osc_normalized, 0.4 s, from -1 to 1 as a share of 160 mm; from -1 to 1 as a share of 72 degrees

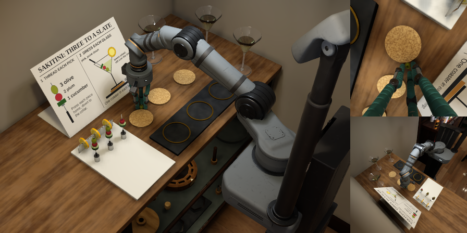R 667 -31 17, -1 0 -100, 34 94 0, 21. Camera -268 945 1369, 42 -54 -73, -78 -62 1

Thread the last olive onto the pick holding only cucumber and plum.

[-0.005, 0.012, 0.106, 0.000, 0.000, 0.000, 0.77]
